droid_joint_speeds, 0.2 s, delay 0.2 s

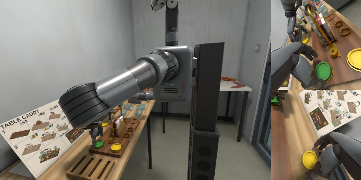R joints 12 18 -22 97 33 -65 -19, 561 -114 46, 0 1 -100, 71 71 0, 76, tips 17 1 123, 28 93 125, 6 93 125, -13 40 67. L joints 47 71 -76 118 85 -32 -28, 458 140 71, -2 -1 -100, -24 97 0, 72, tips 17 -2 123, 28 -90 125, 6 -91 124, -13 -40 66. Torso joints 738. Base. Camera 15 722 545, 30 -91 -27, -95 -29 -6

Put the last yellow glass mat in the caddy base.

[0.00, -0.02, -0.03, -0.14, 0.00, 0.13, -0.06, 0.21, 0.000, 0.000, 0.000, 0.000, 0.000, 0.000, 0.000, 0.000, 0.000, 0.000, 0.000, 0.000, 0.00, 0.00, 0.00, 0.00, 0.01, 0.00, -0.01, 0.24, 0.000, 0.000, 0.000, 0.000, 0.000, 0.000, 0.000, 0.000, 0.000, 0.000, 0.000, 0.000, 0.000, 0.000, 0.000, 0.00]
